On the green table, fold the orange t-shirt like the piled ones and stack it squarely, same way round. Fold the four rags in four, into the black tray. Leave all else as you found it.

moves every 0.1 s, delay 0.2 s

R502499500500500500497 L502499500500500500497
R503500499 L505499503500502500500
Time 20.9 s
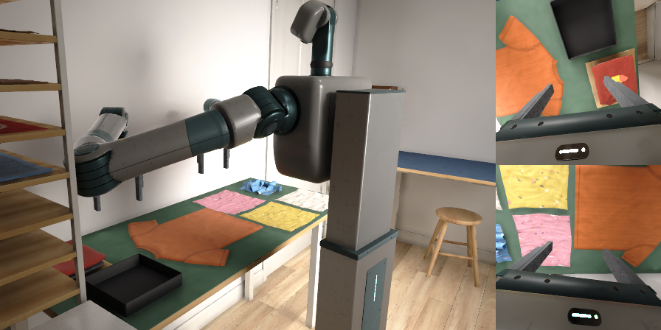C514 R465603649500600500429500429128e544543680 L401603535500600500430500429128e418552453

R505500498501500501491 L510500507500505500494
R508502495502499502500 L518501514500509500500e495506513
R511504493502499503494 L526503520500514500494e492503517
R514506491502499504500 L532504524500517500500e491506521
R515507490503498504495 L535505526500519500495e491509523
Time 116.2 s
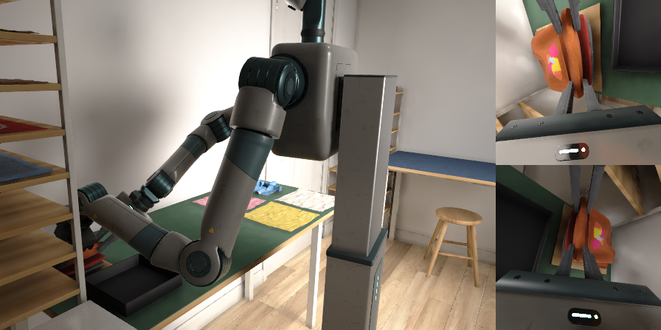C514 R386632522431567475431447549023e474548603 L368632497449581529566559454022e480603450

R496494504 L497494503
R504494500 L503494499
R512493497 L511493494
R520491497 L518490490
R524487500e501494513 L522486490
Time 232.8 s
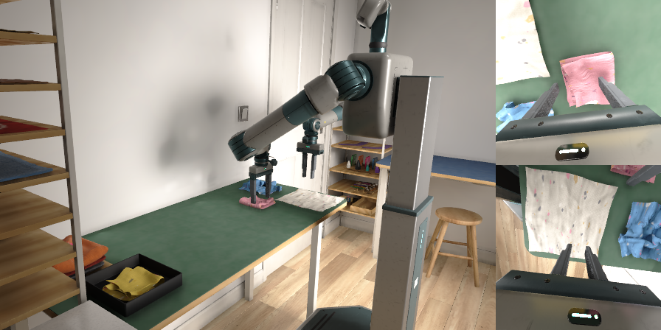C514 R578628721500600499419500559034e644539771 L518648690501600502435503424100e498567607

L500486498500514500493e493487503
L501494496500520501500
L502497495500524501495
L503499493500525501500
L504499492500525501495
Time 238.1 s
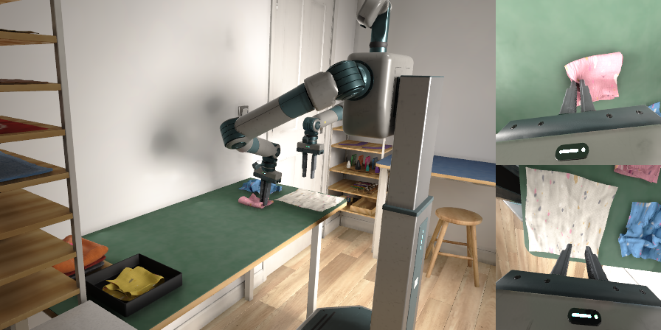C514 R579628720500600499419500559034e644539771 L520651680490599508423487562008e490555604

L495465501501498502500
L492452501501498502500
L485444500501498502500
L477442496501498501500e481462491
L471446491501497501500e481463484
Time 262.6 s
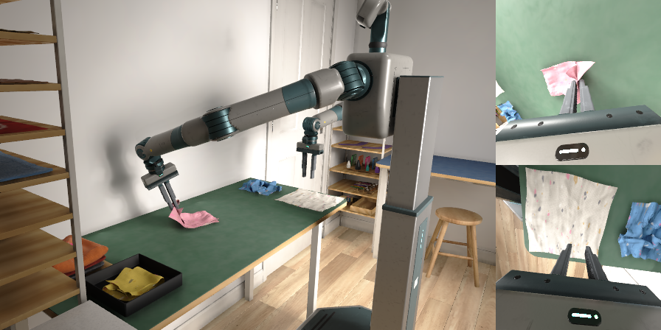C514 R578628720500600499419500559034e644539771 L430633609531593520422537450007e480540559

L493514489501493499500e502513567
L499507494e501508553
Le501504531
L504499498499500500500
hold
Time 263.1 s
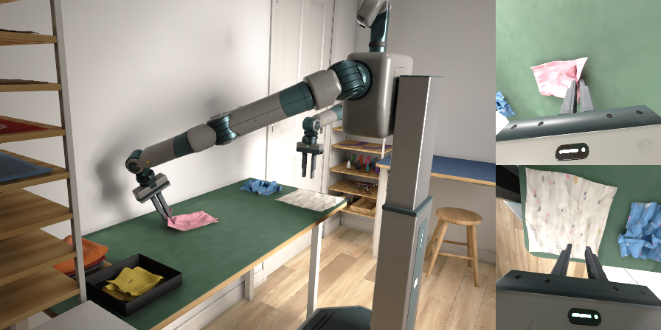C514 R578628720500600499419500559034e644539771 L424641604532591527429542443007e481546578

hold
hold
hold
hold
hold
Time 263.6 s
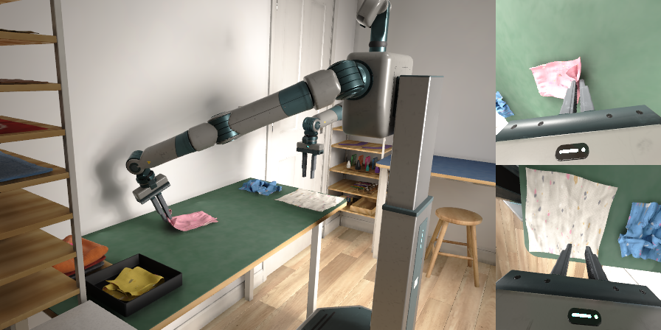C514 R578628720500600499419500559034e644539771 L424642603532591526429541443007e481546581

L504499497500498500500e499501474
L507500493499497501500e499500448
L511502487499494501500e503498429
L514503482499492502500
L515504480499490502500
L515504480499490502500
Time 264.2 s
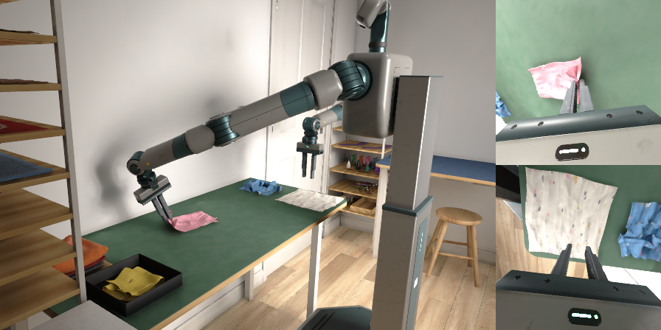C514 R578628720500600499419500559034e644539771 L426643601531592526431540440007e481546569

L512502486
hold
hold
L502499499501499500500
hold
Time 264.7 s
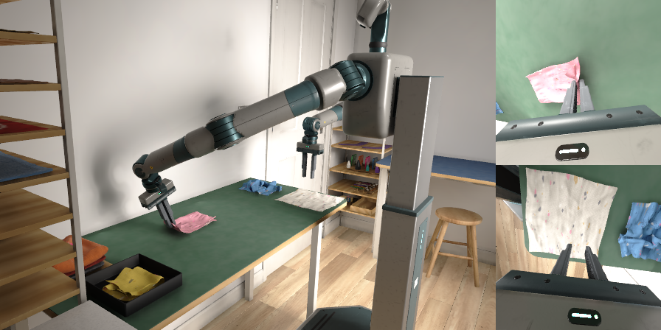C514 R578628720500600499419500559034e644539771 L430644595526593528437538433007e484544549

hold
L502499499500499500500
L504500493499497500500
L507503487499494501500
L509504481499492501500
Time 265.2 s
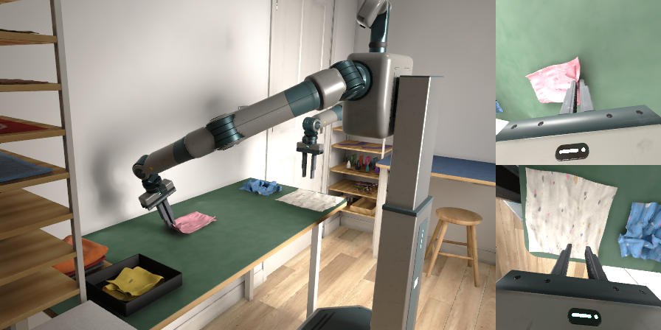C514 R578628720500600499419500559034e644539771 L430644595526592528437539432007e484545548

L511505478500491501500
L509504476500491500500
L509505476500490500500
L507504478500491500500
L506504480500492500500
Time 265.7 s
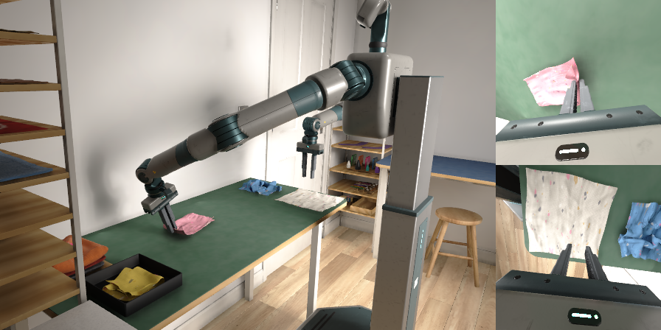C514 R578628720500600499419500559034e644539771 L432647588522593530444537426007e487544539

L505502484500494500500
L504501488500495500500
L503500493
hold
hold
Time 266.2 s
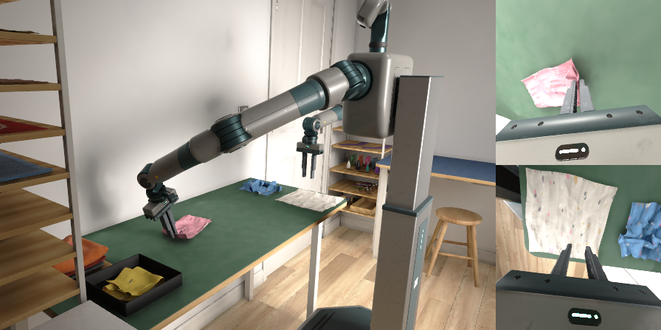C514 R578628720500600499419500559034e644539771 L434648581520593532452537421007e489543532

hold
L500500497500500500507
L499501494500500500522
L497502492
L497501492
L497496492
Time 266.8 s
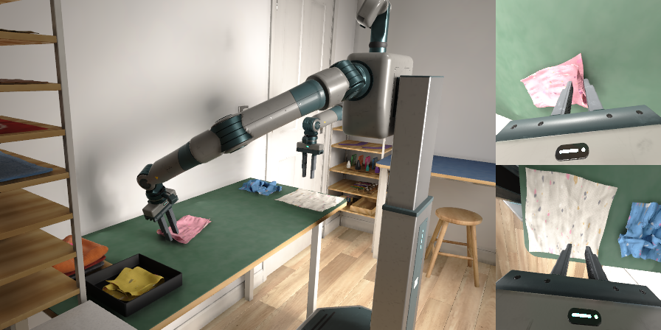C514 R578628720500600499419500559034e644539771 L433649580519593532453537420029e490543531

L497490492
L496482491
L496476491499500501496
L498473494497498502500
L500474498495496503493e499477485
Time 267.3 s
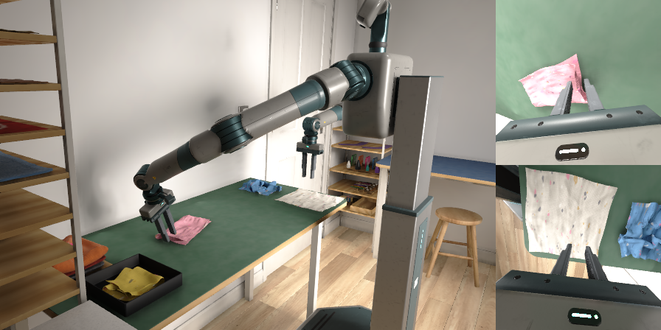C514 R578628720500600499419500559034e644539771 L432647576519593532453538420029e489543531

L502476504492494504500e500476485
L504478509490492505495
L508480515488492505500
L510482521488491505496
L512484524489492505500
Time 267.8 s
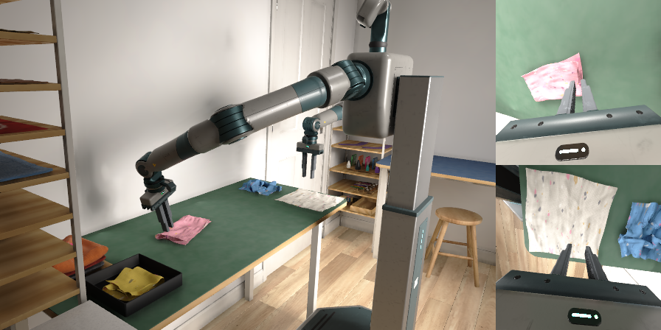C514 R578628720500600499419500559034e644539771 L431638576514595526456530415014e490535525

L512487525490493505500
L511490523492494504500
L510493519494495503500
L507495513496497502500
L505497507498499501503
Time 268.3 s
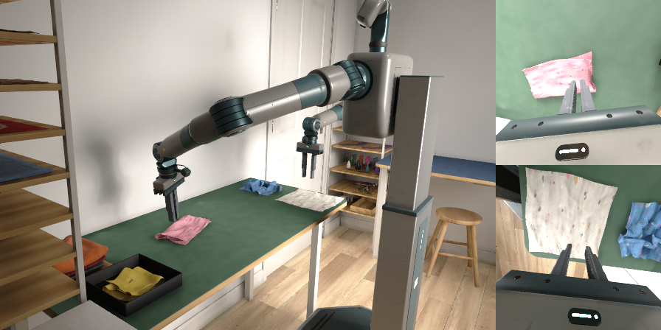C514 R578628720500600499419500559034e644539771 L435633584505599513463514408010e489530523

hold
L502498501500500500496
hold
hold
hold
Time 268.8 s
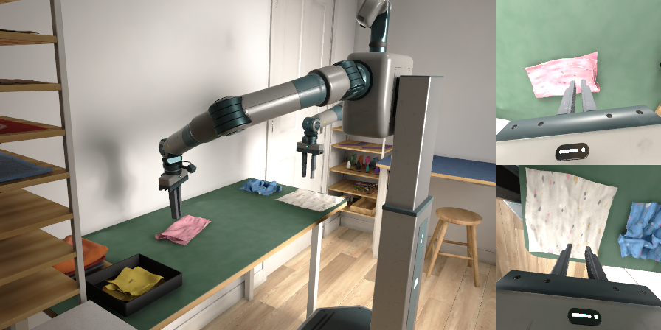C514 R578628720500600499419500559034e644539771 L436632587503599510465510407009e488530524

L501499500
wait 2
L500502495499500500505
L498506489498500500514
L496512482497501501500
L494517477496501501510
L493521477496501502500
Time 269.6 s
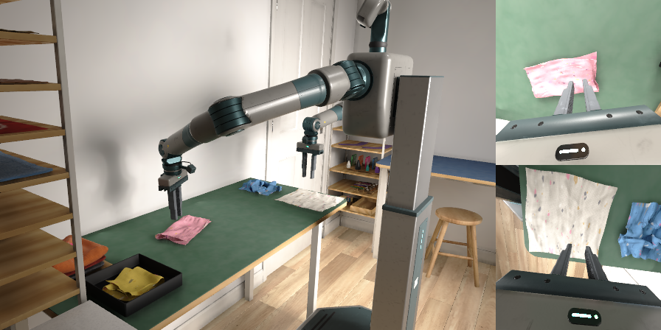C514 R578628720500600499419500559034e644539771 L436633586503600509465510407022e488530525

L494523479495501502505
L496525484496501502500
L498526490496501502500
L499526495
L500524498e496511514
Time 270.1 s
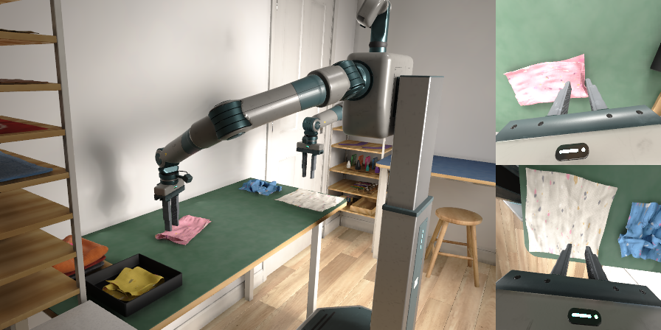C514 R578628720500600499419500559034e644539771 L433641578502600504464504407037e488533526

L501520498e497510512
L501515500
hold
hold
L501500500
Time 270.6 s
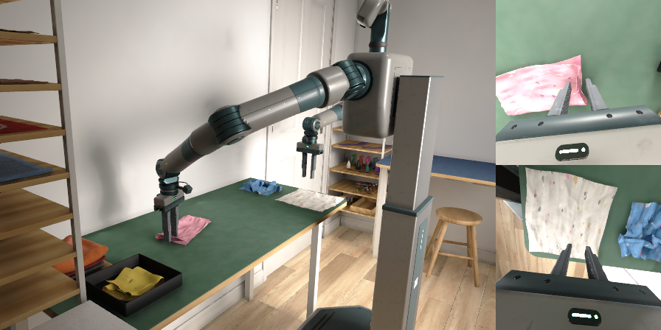C514 R578628720500600499419500559034e644539771 L433650577501600502463502407037e488537530

hold
L501499500
hold
L501499500500500500495
L502499502
L502499503500500500492
L502499504
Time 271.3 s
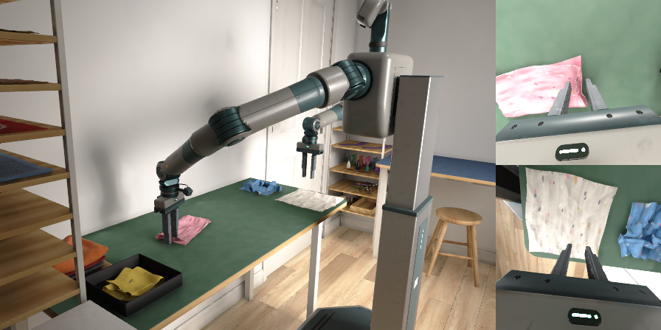C514 R578628720500600499419500559034e644539771 L433651577501600502463502407033e488538530

L503498505500500500495
L503498505
L503499505500500500494
L503499505
L503499505500500500495
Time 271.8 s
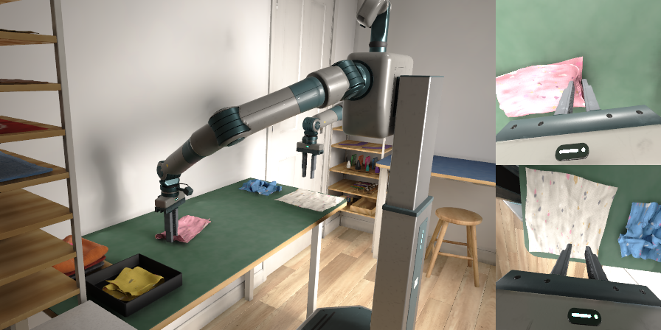C514 R578628720500600499419500559034e644539771 L433651578501600502463502407020e488538531

L503498505
L503499505500500500495
L503499505500500500495
L503499505
hold
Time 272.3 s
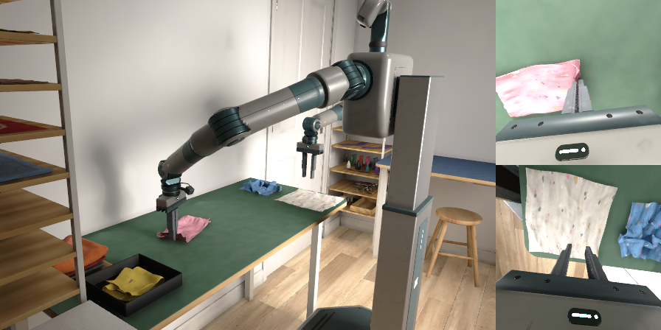C514 R578628720500600499419500559034e644539771 L434651580501600502464502407003e488538531

hold
L501499501500500500490
hold
hold
L502494503
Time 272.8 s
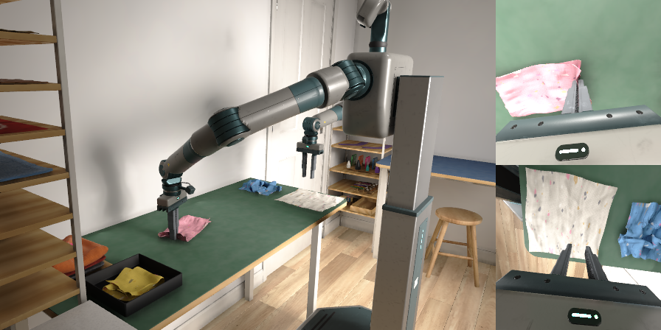C514 R578628720500600499419500559034e644539771 L434651581501600502463502407003e487538532

L503489506500500501500
L504482510499500501500
L506477513498500501500
L507474517497500501500
L507473519497500501500
L507474521496500501500
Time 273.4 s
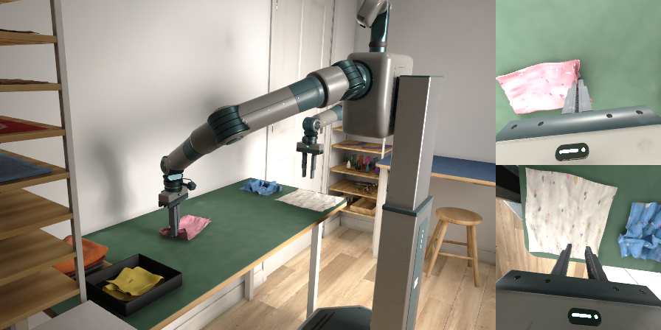C514 R578628720500600499419500559034e644539771 L435648584500600501463501407003e487536531

L508476522495500501500
L508477523494500502500
L509480524494500502500
L509481526493500502500e489496522
L510484527492500502500
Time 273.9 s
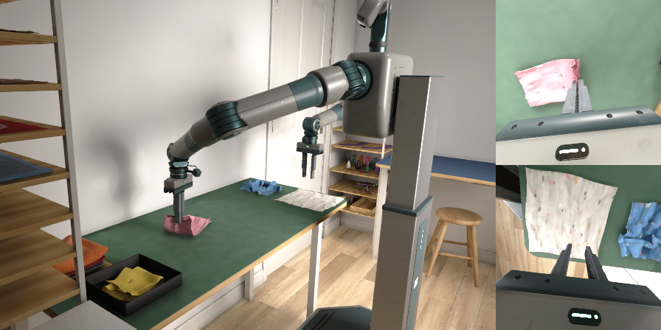C514 R578628720500600499419500559034e644539771 L438638591499600496464495407003e485533533

L510486528492500503500
L510490529491500503500
L510494529491500503500
L510499529491500503500
L510504529492500503500
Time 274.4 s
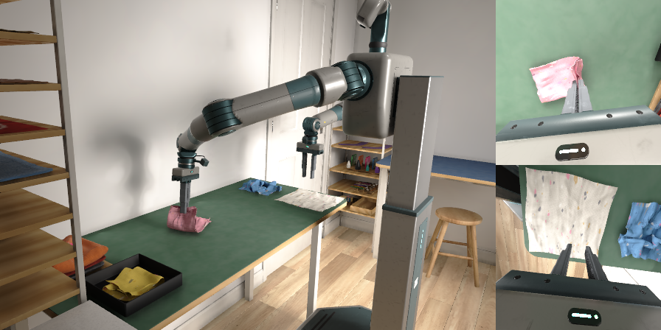C514 R578628720500600499419500559034e644539771 L441633602495599486464485408003e482533541

L510508528492500503500
L510511527492500503500
L510513526493500502500
L509514526494500502500
L509516525495500502500e499513540
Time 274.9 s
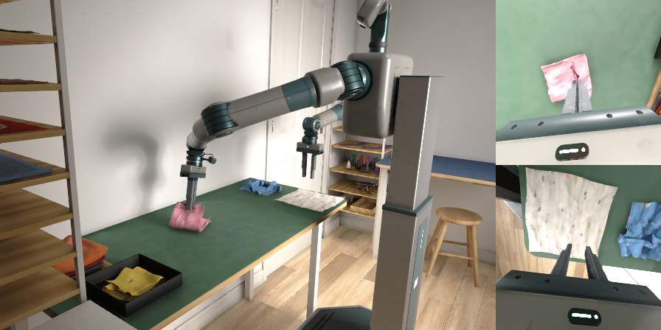C514 R578628720500600499419500559034e644539771 L445634613491596475465474410003e479537556

L509518524495500502500
L508520522496500502500
L507520520496500501500
L506519517497500501500
L505516513497500501500
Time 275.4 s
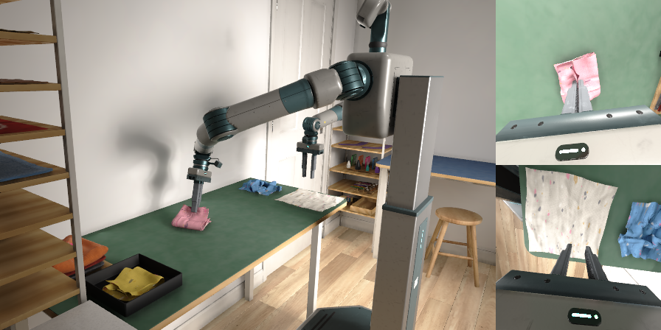C514 R578628720500600499419500559034e644539771 L448641622489594468466466412003e479542570

L504513509
hold
hold
hold
L501499500
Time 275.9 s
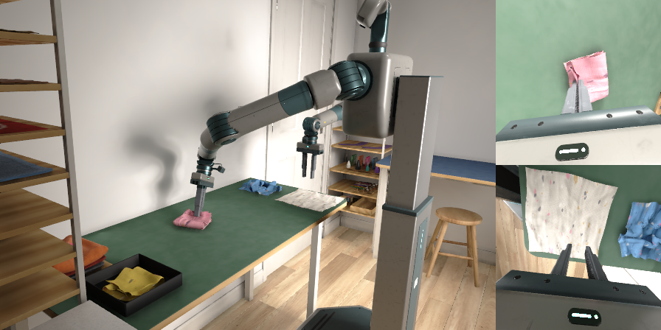C514 R578628720500600499419500559034e644539771 L450647627488593465466463414003e481546578

L501499500
hold
L501499499500500500510
L500498497500500500509
L499497495500500500511
L499496494
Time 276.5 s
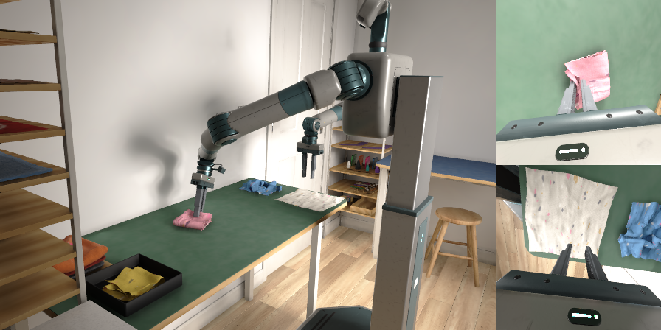C514 R578628720500600499419500559034e644539771 L450648628488593465466463414013e481547579

L499495494
L500491498
L502485504
L503477508
L504472510
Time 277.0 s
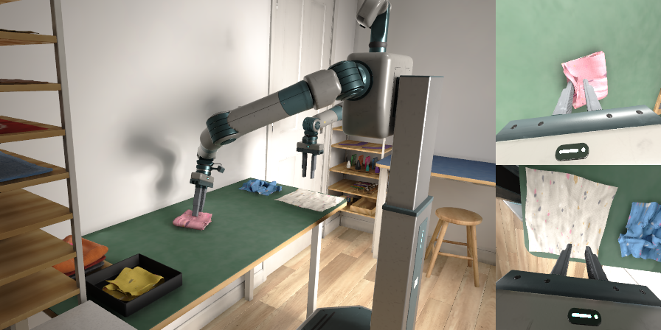C514 R578628720500600499419500559034e644539771 L450646626488593465466463414024e481546577

L503470506504500499500
L502472502508500498500e494483480
L498476493513500496500
L496479485516500495500
L493483478517500495500
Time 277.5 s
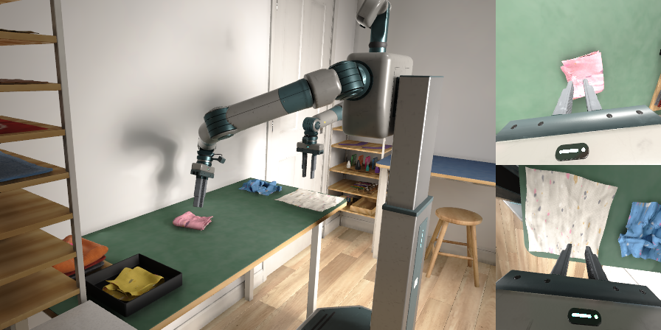C514 R578628720500600499419500559034e644539771 L450636629489594469466467412024e479541574

L492486475516500496500
L493490475513500496500
L494493479510500497500
L496496486
hold
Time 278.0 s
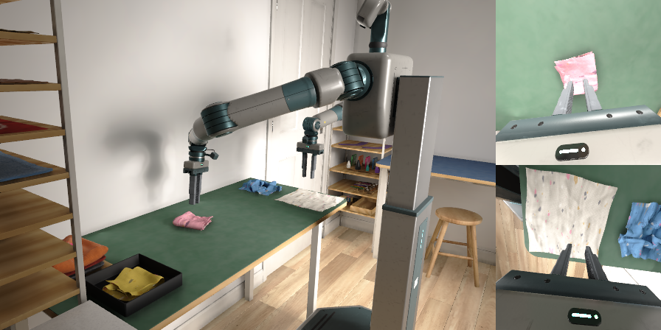C514 R578628720500600499419500559034e644539771 L447631621495599488464487408024e479536555

L500498497
hold
hold
L500501495501500500500
L498504489503500499506
L496509482505499498500
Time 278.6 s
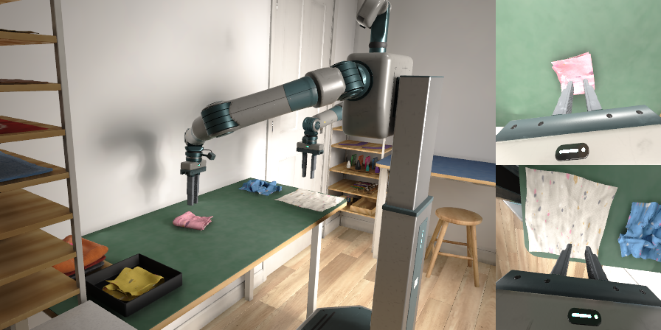C514 R578628720500600499419500559034e644539771 L446630618497600492464491407024e480535549

L494513477506499498506
L495517477507498498500
L495519479508498498504
L496521483508498497500
L498523488508499497500
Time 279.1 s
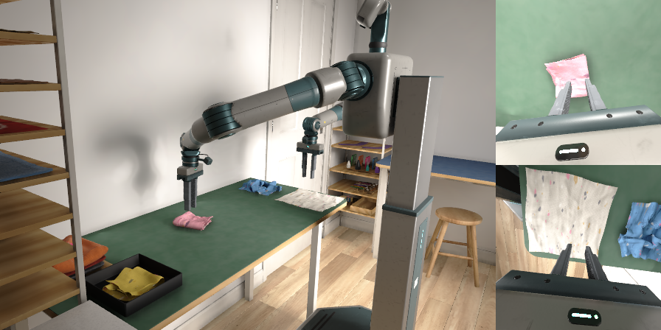C514 R578628720500600499419500559034e644539771 L445634612499600497464497407034e482536543

L499524492506499498500
L500525497e503510503
L501524499
L501522500501500500500
L501519500
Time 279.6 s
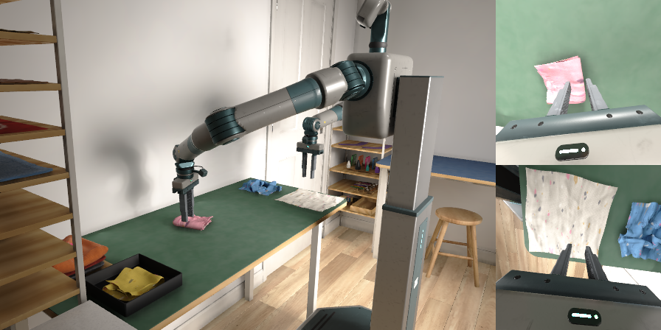C514 R578628720500600499419500559034e644539771 L443643608503600506466507406038e484539539

L501515500
L501509500
hold
hold
hold
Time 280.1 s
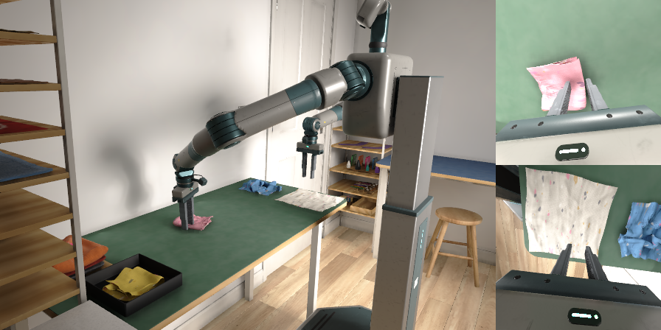C514 R578628720500600499419500559034e644539771 L443651608503600507466508406038e485543542

hold
L502499501501500500495
L502499502502500500490
L503499503503500499500
L503499504504500499494
L503499505504500499500
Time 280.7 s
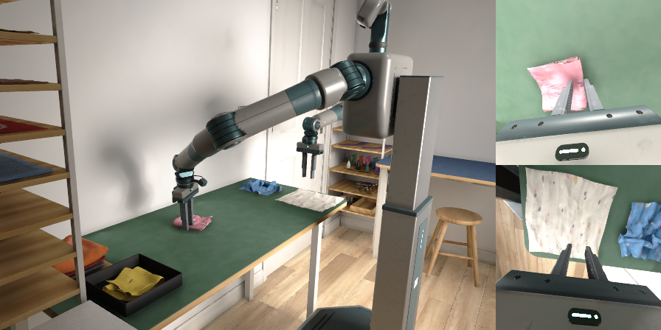C514 R578628720500600499419500559034e644539771 L443651608503600508466508406028e485543542

L502499504504500499494
L503499505504500499500
L503499505504500499495
L503499505504500499500
L503499505504500499494
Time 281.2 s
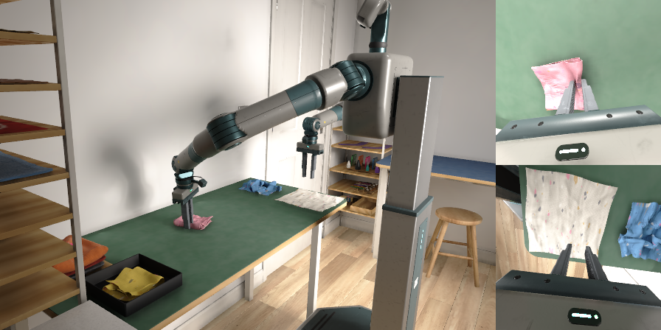C514 R578628720500600499419500559034e644539771 L444651610505599513467514407016e486543541

L502499505504500499494
L502500505504500499500
L502500504503500499500
hold
hold
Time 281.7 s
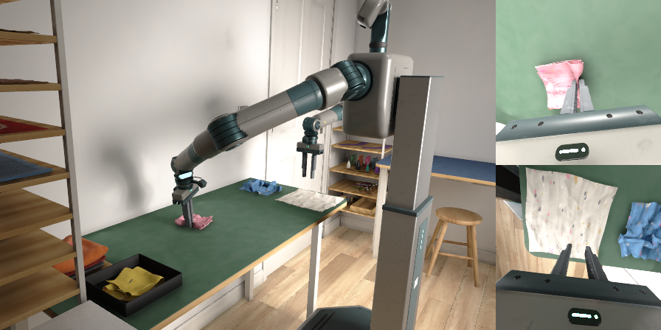C514 R578628720500600499419500559034e644539771 L444651611506598518467519408006e486544540

hold
L501494499501500500500
L500486498502500499500
L498475496504500499490
L497467493505500498500
